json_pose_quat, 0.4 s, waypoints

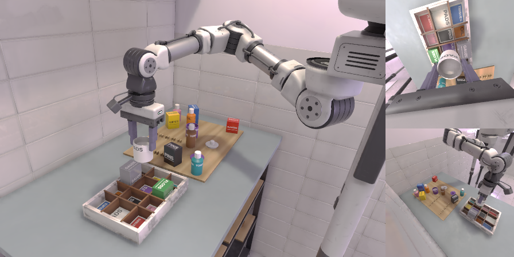R 626 257 190, 0 0 -100, 99 16 0, 53. Base. Camera 140 711 562, 52 -74 -44, -80 -60 6
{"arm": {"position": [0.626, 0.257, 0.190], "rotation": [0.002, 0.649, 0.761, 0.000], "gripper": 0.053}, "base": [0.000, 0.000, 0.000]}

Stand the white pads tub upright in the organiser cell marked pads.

{"arm": {"position": [0.610, 0.345, 0.150], "rotation": [0.004, 0.650, 0.760, -0.003], "gripper": 0.044}}
